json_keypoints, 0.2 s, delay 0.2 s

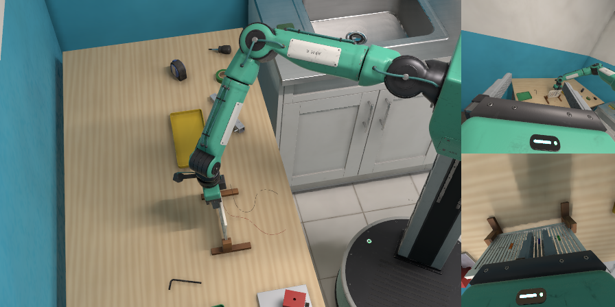R 345 -687 90, -6 9 -99, -84 -55 0, 20. L 581 35 624, 18 -98 -7, -98 -19 7, 110. Camera 1245 -203 1655, -55 -26 -79, -41 91 -2
{"right": {"points": [352.1, -697.8, 209.3, 362.0, -676.4, 90.0, 328.8, -698.2, 90.0]}, "left": {"points": [558.8, 152.2, 632.3, 516.8, 22.4, 628.0, 644.2, 46.6, 619.3]}}

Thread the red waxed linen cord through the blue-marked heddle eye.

{"right": {"points": [352.4, -697.8, 209.6, 354.0, -681.8, 90.3, 337.3, -692.8, 90.3]}, "left": {"points": [558.9, 152.1, 632.1, 516.9, 22.3, 627.9, 644.3, 46.5, 619.2]}}
